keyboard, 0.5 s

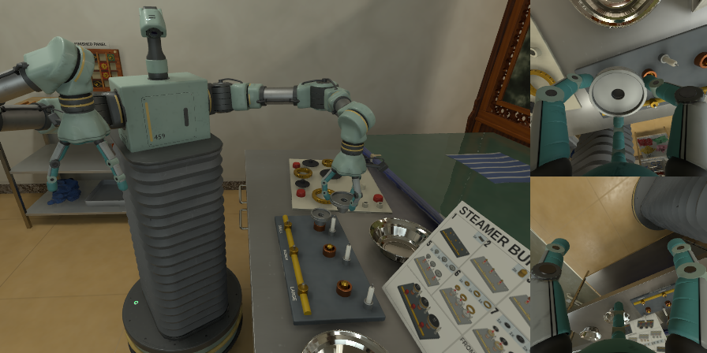R -368 324 623, 0 100 0, 83 0 56, 142, tips 0 -82 147, 71 41 147, -71 41 147. L 246 476 808, 0 100 0, 28 0 -96, 78, tips 0 46 146, 42 -23 146, -39 -23 146. Base. Camera 641, 1 45 89, 100 -2 0

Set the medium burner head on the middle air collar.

R> a1 s1 L> a28 f44 s52 x15
